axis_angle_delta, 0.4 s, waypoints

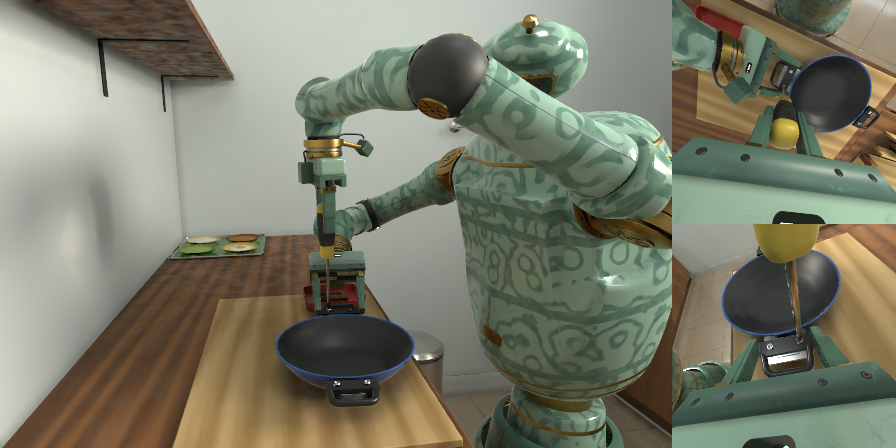R 442 -67 71, 14 81 -57, 99 -17 -1, 71. L 465 -66 232, -2 -1 -100, -6 100 -1, 29. Base. Camera 621 698 384, -22 -96 -19, -97 22 -1

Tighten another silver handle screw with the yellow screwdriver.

right position: 0.0 0.0 0.0; rotation: -0.77 -0.30 -0.56 0.5; gripper: 6.1
left position: 0.0 0.1 -0.1; rotation: -0.02 -0.03 -1.00 23.8; gripper: 1.9
base: 0.0 0.0 0.0
